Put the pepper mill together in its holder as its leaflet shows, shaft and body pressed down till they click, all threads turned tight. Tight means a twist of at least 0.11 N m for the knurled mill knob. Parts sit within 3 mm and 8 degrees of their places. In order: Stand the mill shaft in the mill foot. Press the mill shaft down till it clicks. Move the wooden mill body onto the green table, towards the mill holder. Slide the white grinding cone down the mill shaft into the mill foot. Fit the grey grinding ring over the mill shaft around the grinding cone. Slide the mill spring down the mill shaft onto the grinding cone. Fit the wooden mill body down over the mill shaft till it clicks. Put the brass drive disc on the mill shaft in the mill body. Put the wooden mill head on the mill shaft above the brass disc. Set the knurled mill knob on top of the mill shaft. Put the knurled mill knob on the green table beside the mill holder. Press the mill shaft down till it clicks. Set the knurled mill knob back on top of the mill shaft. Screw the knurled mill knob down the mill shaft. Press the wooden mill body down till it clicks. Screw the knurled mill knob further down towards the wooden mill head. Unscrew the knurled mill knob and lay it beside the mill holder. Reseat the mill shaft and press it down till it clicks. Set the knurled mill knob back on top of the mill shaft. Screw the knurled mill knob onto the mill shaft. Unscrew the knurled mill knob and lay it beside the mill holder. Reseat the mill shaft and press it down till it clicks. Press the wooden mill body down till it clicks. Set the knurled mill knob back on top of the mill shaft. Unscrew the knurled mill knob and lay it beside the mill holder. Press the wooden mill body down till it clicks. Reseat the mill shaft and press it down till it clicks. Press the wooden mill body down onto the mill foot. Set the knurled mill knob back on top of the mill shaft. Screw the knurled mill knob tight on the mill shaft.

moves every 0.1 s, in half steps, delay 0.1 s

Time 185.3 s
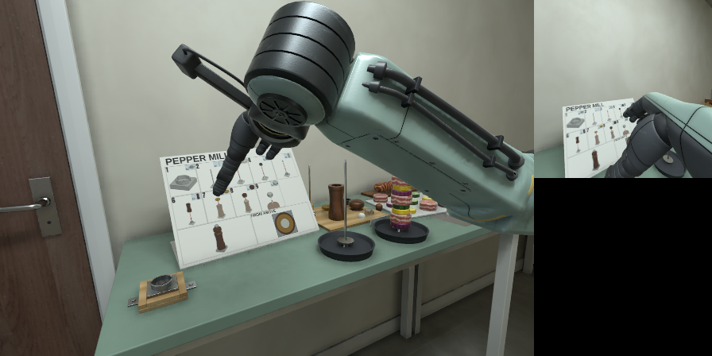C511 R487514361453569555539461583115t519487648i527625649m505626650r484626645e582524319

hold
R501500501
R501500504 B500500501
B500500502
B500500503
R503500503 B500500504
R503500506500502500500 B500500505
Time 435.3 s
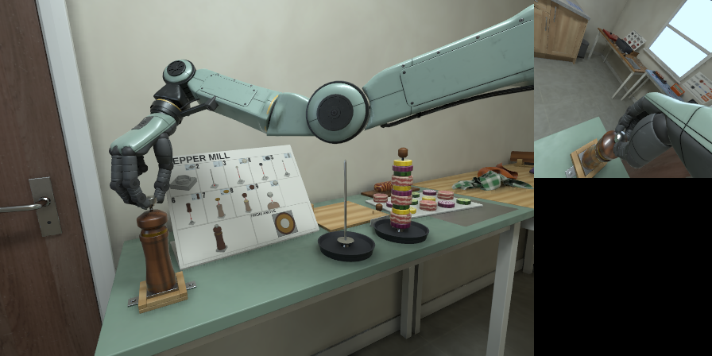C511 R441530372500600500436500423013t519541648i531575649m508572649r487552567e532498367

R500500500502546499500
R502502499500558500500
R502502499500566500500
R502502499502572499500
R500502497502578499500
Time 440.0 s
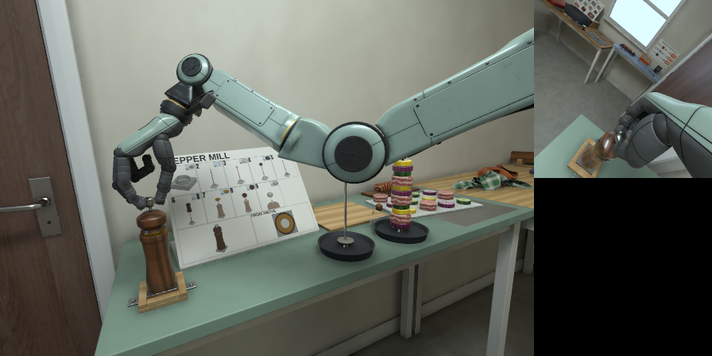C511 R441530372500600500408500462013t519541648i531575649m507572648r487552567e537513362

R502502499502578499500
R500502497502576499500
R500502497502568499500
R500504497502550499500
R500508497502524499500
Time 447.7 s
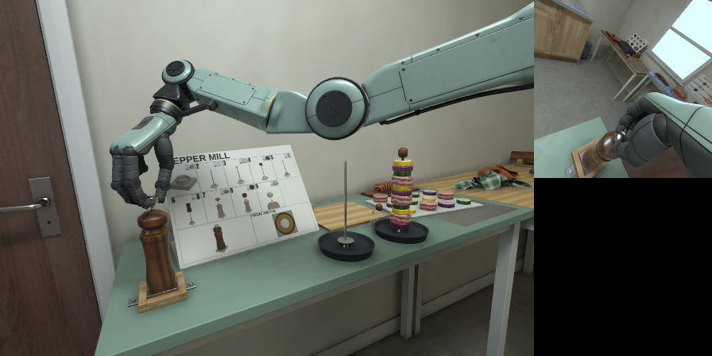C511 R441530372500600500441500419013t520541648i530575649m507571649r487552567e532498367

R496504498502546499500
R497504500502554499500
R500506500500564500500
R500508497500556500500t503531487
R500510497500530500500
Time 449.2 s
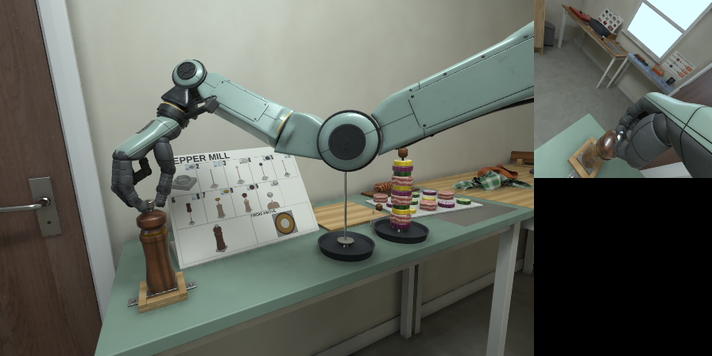C511 R441532372500600500423500436013t519541648i530574649m507571649r487552567e534506365

R500486500500460500500
R504490502500476500500
R508494501
hold
Rt503531487
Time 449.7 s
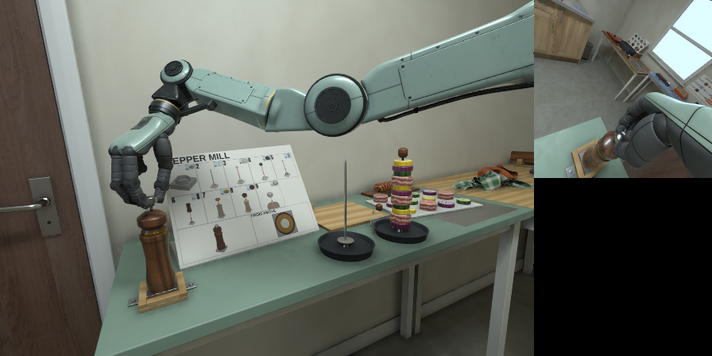C511 R441530372500600500444500417013t519541648i530574649m507572649r487552567e531494367

hold
hold
hold
R500502500500520500500
R497504500500542500500
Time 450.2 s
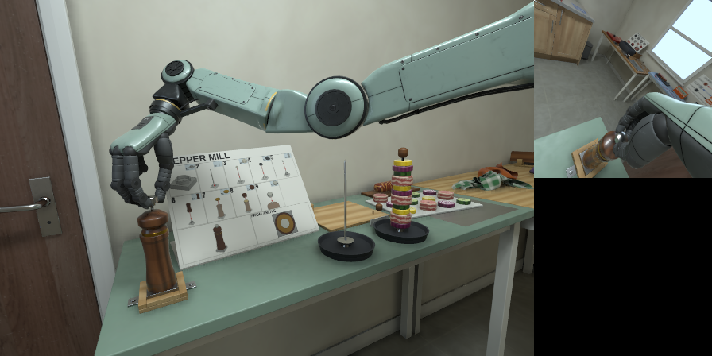C511 R441530372500600500442500419013t519541648i530574649m507572649r487552567e532497367

R497504500500548500500
R497504500502554499500
R499506498502562499500
R499506498500556500500
R502510499500530500500
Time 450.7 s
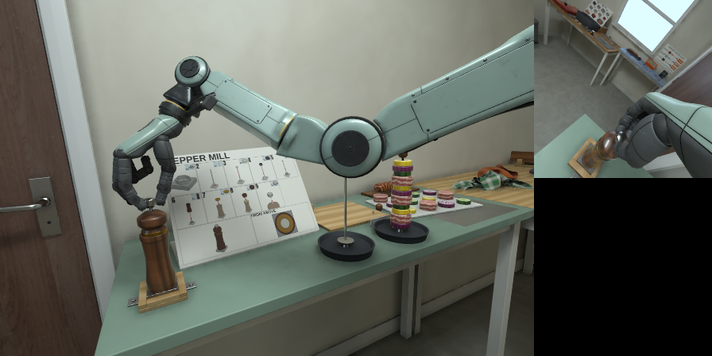C511 R441531372500600500409500459013t519541648i530574649m507572649r487552567e538515361

R500512500
R500516500502500499500
R500520500
hold
R500518500500488497500
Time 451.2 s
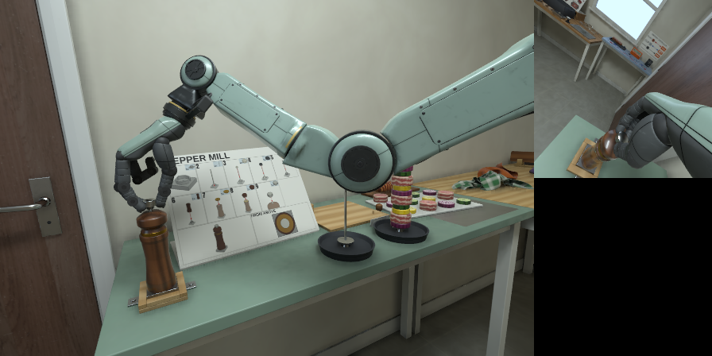C511 R441532372499600500406499467013t518541648i530574649m507572649r487552567e538517360

R498510501500458497500
R498502501500440497500
R498498501499444498500
R500494500499450498500
R500490500500454500500
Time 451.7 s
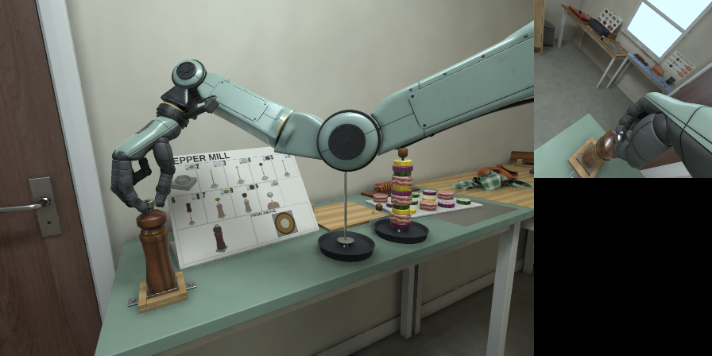C511 R440532372500600500426500433013t518541648i530574649m507572649r487552567e533502366

R501486502500462500500
R506490500500478500500
R507496499
hold
hold
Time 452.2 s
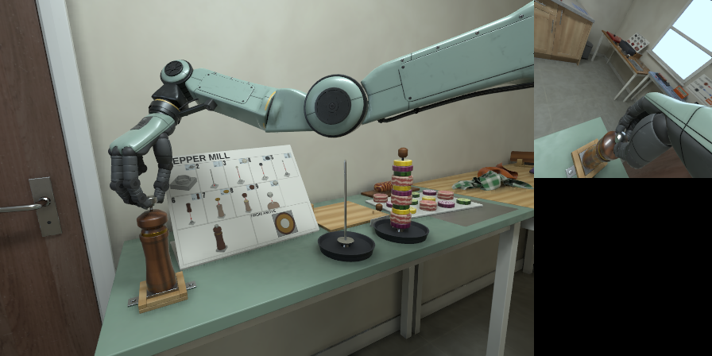C511 R441530372500600500443500418013t518541648i530574649m507572649r487552567e531494367

hold
R498500501500522500500
R498502501500544500500
R499504498500550500500
R497504500500554500500
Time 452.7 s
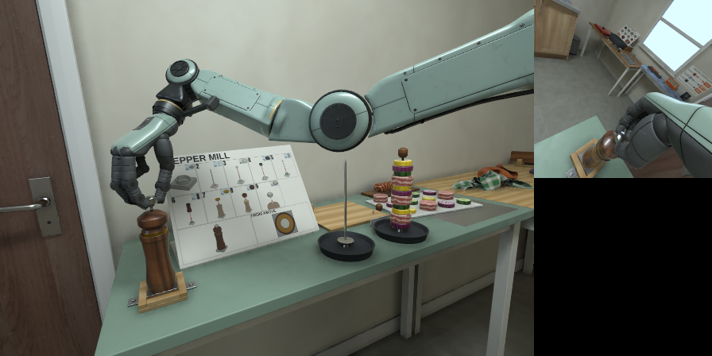C511 R441530372500600500430500428013t518541648i530574649m507572649r487552567e533502366

R499506498502562499500
R500506497502566499500
R502508499500542500500
R500512500500514500500
R500516500502502499500
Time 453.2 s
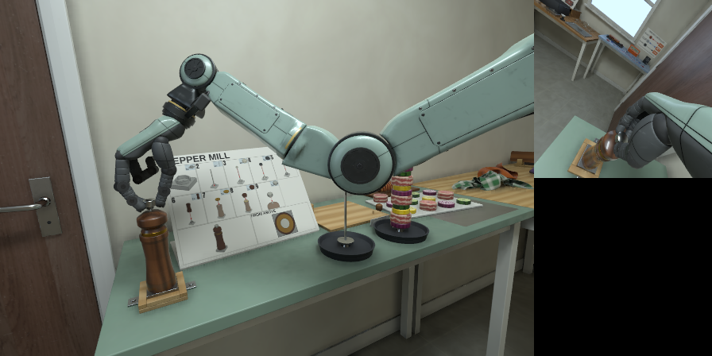C511 R441531372499600499404499474013t518541648i530574649m507572649r487552567e539518360

R500520500
R499520498
R499520498500494497500
R500514500500468497500
R498508501500440497500
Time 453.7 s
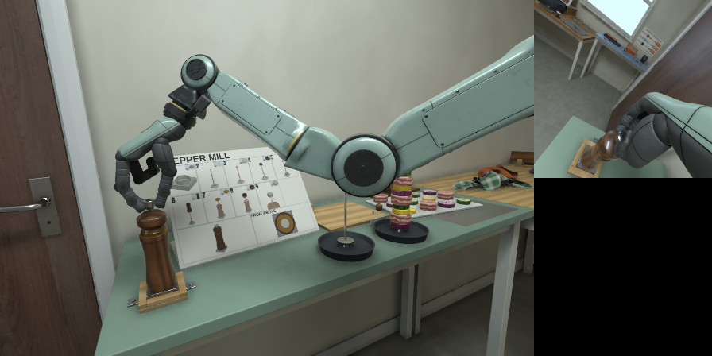C511 R441532372499600500405499470013t518541648i530574649m507572649r487552567e538516361

R498502501500434497500
R498498501499444498500
R500494500499452498500
R500490500500456500500
R501488502500464500500
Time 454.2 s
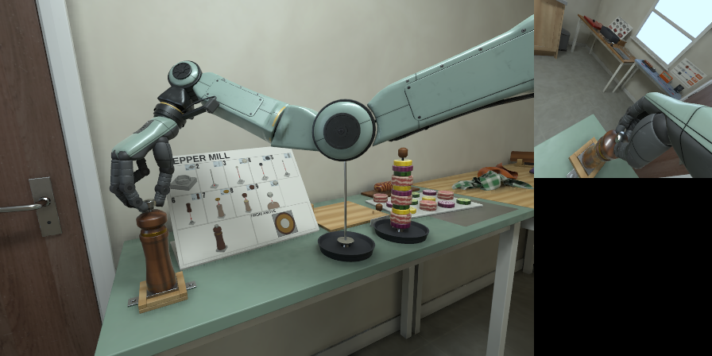C511 R441531372501600500433501425013t518541648i530574649m507572649r487552567e532497367

R506492500500480500500
R507496499
hold
hold
hold
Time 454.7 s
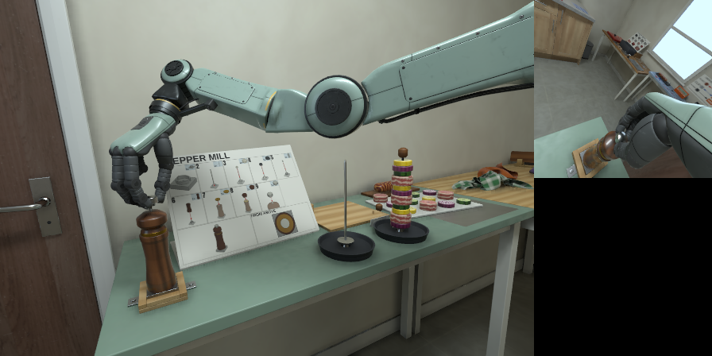C511 R442530372500600500444501417013t518541648i530574649m507572649r487552567e531494367

R497500497
R496498495498500501500
R497498497
hold
hold
R501484504500502500500
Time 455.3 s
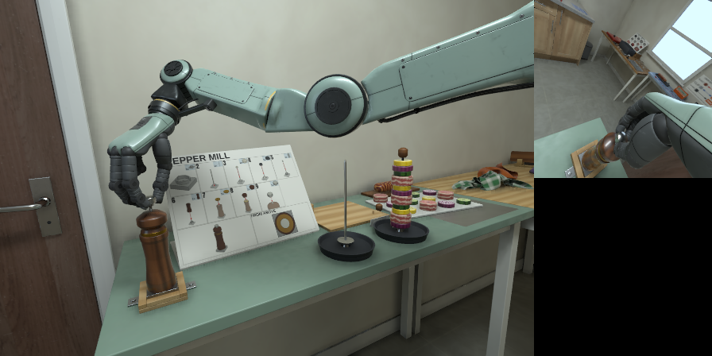C511 R441530372500600500444500417013t518541648i530574649m507572649r487552567e531494367

R505468509500506500500
R515460521500514500500
R524460535500522500500
R532460544500528500500
R535466547500532500500
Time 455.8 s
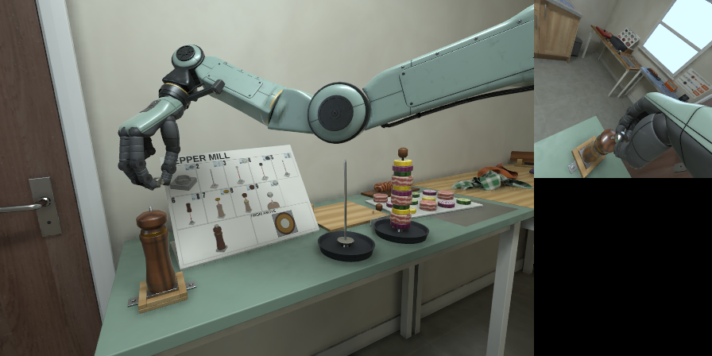C511 R445521377499600500433500426013t518541648i530574649m507572649r487552567e533496370

R537492537499532498500
R538520523499532498500t505531488
R539546512500534497500
R538564502500534497500
R539578496502534499500
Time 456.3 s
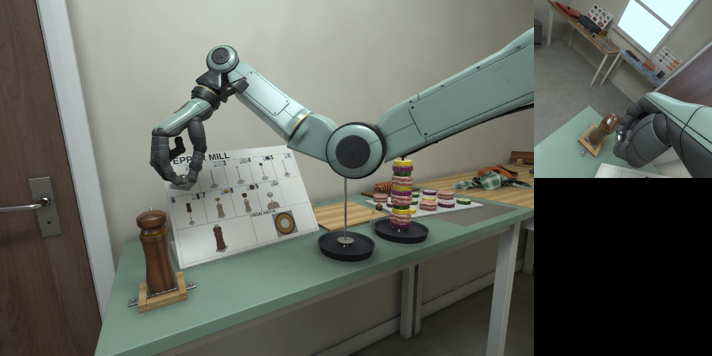C511 R456526385500600500411500454014t518540648i530574649m507572649r487552567e544518370

R538586492500532500500
R535592489500532500500
R534592487502530499500
R535592486500528497500
R535592486499528498500
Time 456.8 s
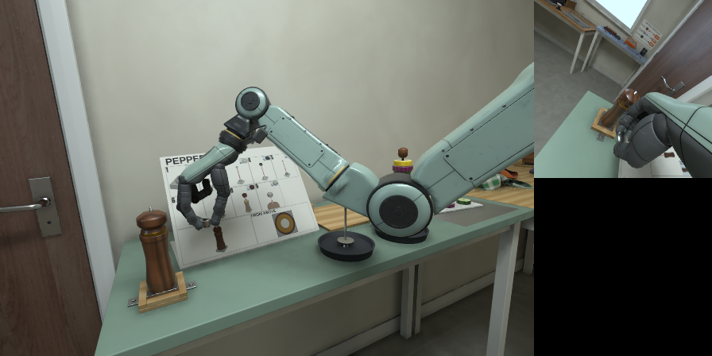C511 R466552382500600500401500483014t518540648i530574649m507572649r487552567e560541360

R531586487500526500500
R525578489502522499500
R518568493502514499500
R507558496500506500500
R503542500
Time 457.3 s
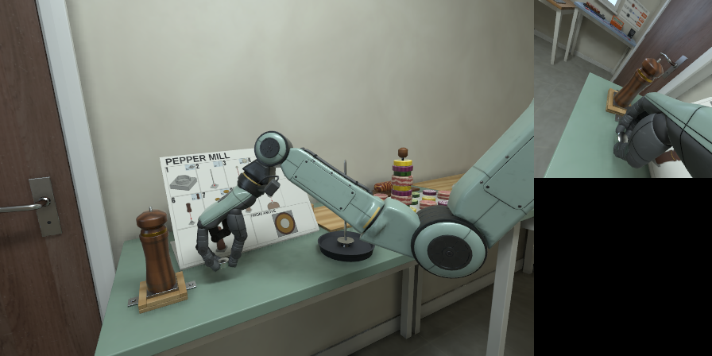C511 R472572380500600500400500501014t518540648i530574649m507572649r487552567e572553352

R502530499
R500518500
R500512500501500502500
hold
hold
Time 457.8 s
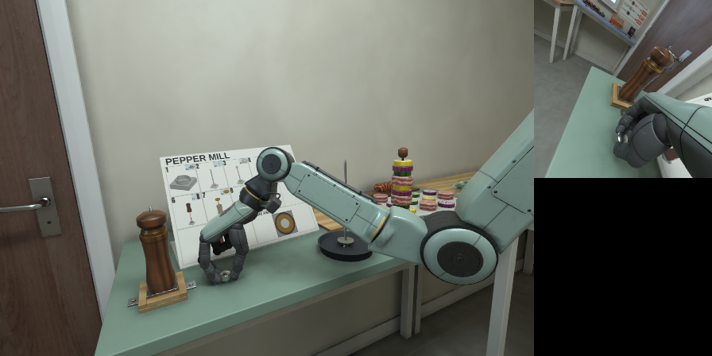C511 R472577380500600500400500501013t518541648i530574649m507572649r487552567e574554351

hold
hold
R500500500
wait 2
Rt503516495i499490497m501494498
Rt499500500i500499500m500499500
Rt500499500i500501500m500501500
hold
Rt500500499i499501499m500501499
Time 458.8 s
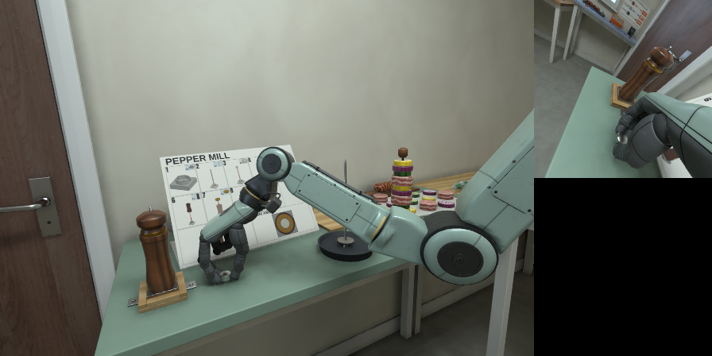C511 R472577380500600500400500501017t518538648i530576649m507573650r487552567e574554351

Rt500499500i499501500
Rt500495500i499505500m500505500r500500501
Rt501489500i500510500m500510500r500498505
Rt501487500i501511500m501511500r500499506
Rt502489500i501506500m501506500r500499506
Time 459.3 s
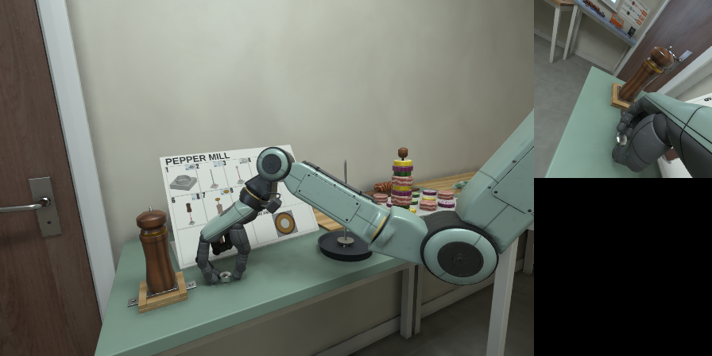C511 R472577380500600500400500501036t519529648i530586649m507583649r487551571e574554351

Rt501496501i501500501m501501501r500499506
Rt501500501i500497501r500498505
Rt500503500i500497500r500498505
Rt500503500i500497500
Rt500504500
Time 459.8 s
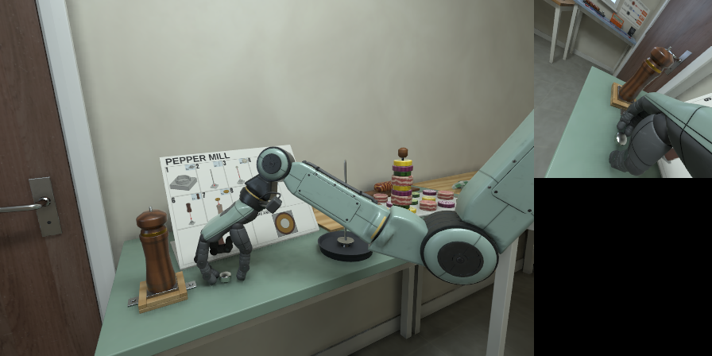C511 R472577380500600500400500501038t520527649i530584650m508584650r487548580e574554351

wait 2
Rt500502500
hold
R500492500
R500474500t499502499
R503456500t499500500
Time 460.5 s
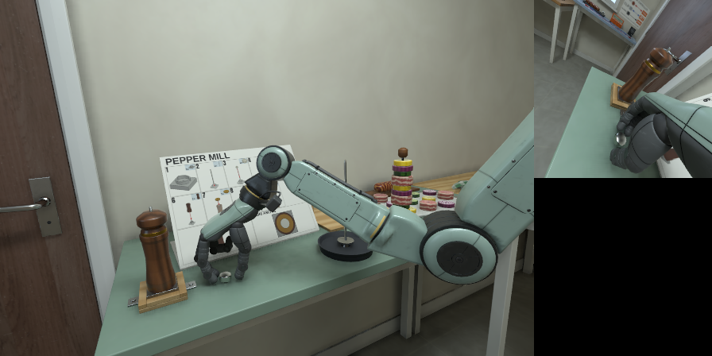C511 R472574380500600500400500501035t520530649i530583650m508584650r487548580e574553351

R506448500t500499500
R506452500
R504464502
R501480502
R500492500
